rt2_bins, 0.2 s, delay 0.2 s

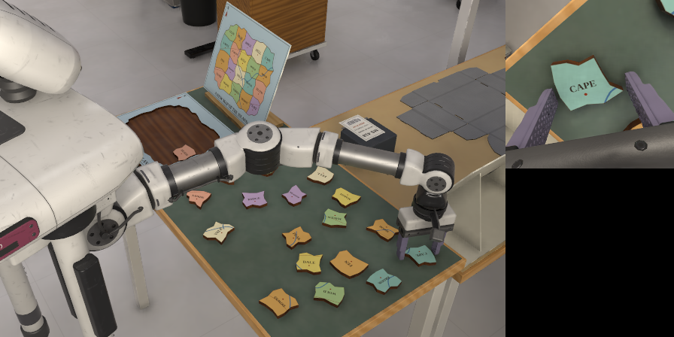R 754 -449 16, 0 0 -100, -78 62 0, 73. Base. Camera -172 -760 973, 59 51 -62, 65 -76 -1

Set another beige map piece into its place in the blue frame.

0 128 128 128 128 128 128 128 128 128 128
